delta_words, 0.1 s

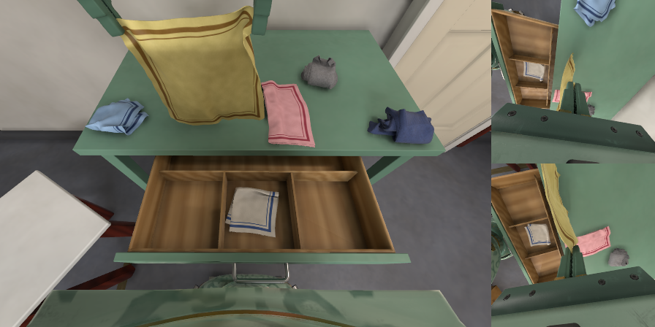R 20 132 312, -9 98 17, 0 -17 99, 2. L -193 134 314, 19 97 16, 0 -16 99, 2. Base. Head 0 60. Camera 1186, 0 87 50, 100 0 0

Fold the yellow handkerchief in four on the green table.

R right 1 down 1 near 1 tipaway 0 close 2 L left 2 up 4 tipleft 2 close 2
